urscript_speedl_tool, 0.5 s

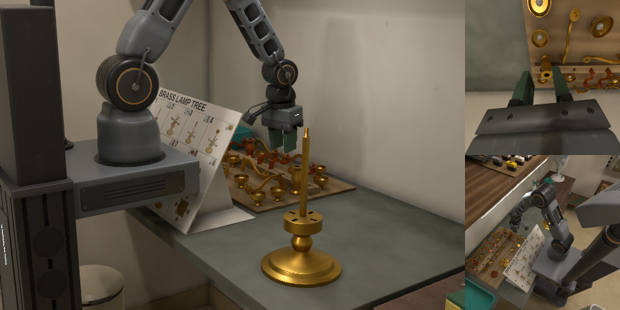R 132 378 1407, 9 99 8, -69 0 72, 34. Base. Camera 533, 0 28 96, 100 -1 0

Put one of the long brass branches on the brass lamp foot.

speedl(in_tool([0.031, 0.115, 0.170, 0.06, 0.02, 0.43]), a=5)
rq_move(163)
set_base([0.000, 0.000, 0.000])
